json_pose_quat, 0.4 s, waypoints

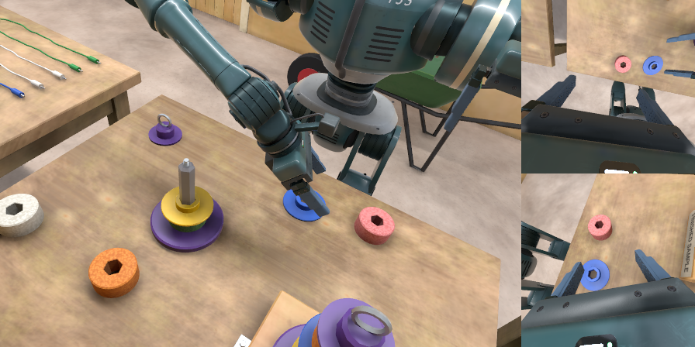R 371 85 126, -30 60 -74, 90 44 0, 92. L 303 280 303, 0 0 -100, 0 -100 0, 110. Base. Camera 814 147 567, -65 -27 -71, -50 86 14
{"right": {"position": [0.371, 0.085, 0.126], "rotation": [0.305, -0.494, -0.792, -0.188], "gripper": 0.092}, "left": {"position": [0.303, 0.280, 0.303], "rotation": [0.000, 1.000, 0.000, 0.000], "gripper": 0.110}, "base": [0.000, 0.000, 0.000]}

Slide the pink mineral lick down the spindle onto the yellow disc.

{"right": {"position": [0.304, 0.189, 0.072], "rotation": [0.297, -0.525, -0.771, -0.204]}}
